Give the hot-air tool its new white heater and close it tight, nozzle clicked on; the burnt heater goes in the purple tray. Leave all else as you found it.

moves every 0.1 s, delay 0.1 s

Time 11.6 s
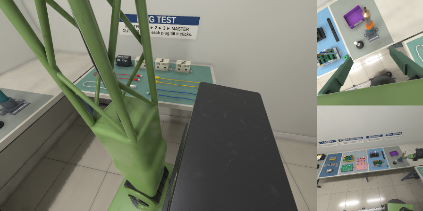C545 R351550344461591517540500592104e479465289 E431544

E611458
E633449
E643445
E640446
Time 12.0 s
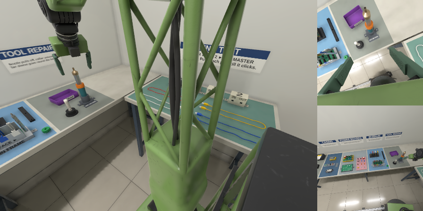C535 R419554397473591532577500564104e508469290 E458534

E623453
E593464
E556479
hold
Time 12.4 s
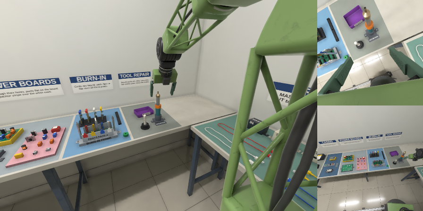C524 R511559414492591541598500519104e538474277 E487523

hold
hold
hold
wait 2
R499504511500500500492
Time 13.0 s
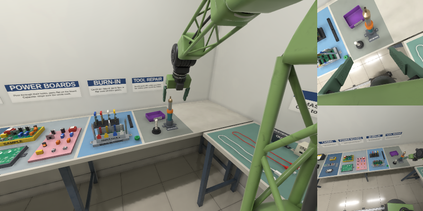C523 R522559413494591542599500513104e541474275 E490522

R499507524500500500479
R498512537
R498513543500501500474
R498516548
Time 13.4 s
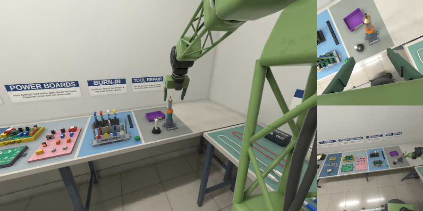C522 R521562421494591542599500513083e539475284 E490522

R498516548501501500485
R498517547
R498518545501500500486
R499518536
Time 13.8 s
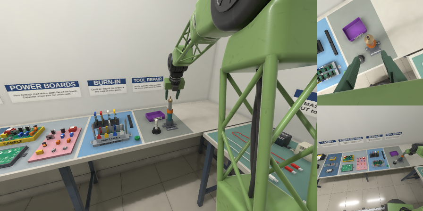C523 R521568442495591542599500512057e537479305 E490522

R499516525501501500490
R499513515
R499513509
R500507503
